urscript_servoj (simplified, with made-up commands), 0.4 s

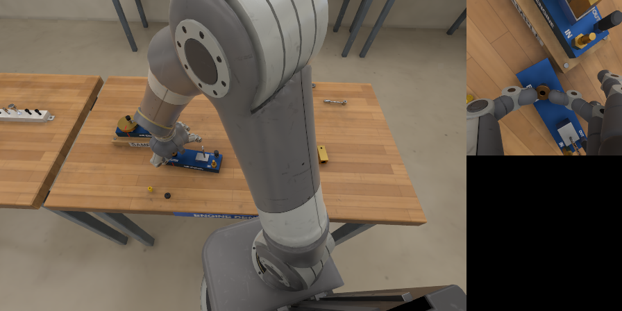R joints -31 16 -1 129 -24 25 96, 485 214 51, 28 3 -96, 54 -83 13, 16, tips 0 -23 159, 30 95 176, 0 17 159, -30 95 177. Torso joints 745. Base. Camera 6 137 720, 51 -15 -85, -28 -96 0
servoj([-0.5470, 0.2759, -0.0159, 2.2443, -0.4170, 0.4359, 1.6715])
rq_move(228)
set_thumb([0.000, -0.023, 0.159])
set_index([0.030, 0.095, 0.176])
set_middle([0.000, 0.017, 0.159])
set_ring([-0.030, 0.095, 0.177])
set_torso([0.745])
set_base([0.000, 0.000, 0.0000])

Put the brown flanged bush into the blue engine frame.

servoj([-0.4717, 0.2807, 0.0187, 2.2360, -0.2675, 0.4271, 1.5065])
rq_move(253)
set_thumb([0.000, -0.012, 0.153])
set_index([0.030, 0.095, 0.177])
set_middle([0.000, 0.002, 0.152])
set_ring([-0.030, 0.095, 0.176])
set_torso([0.744])
set_base([0.000, 0.000, -0.0001])
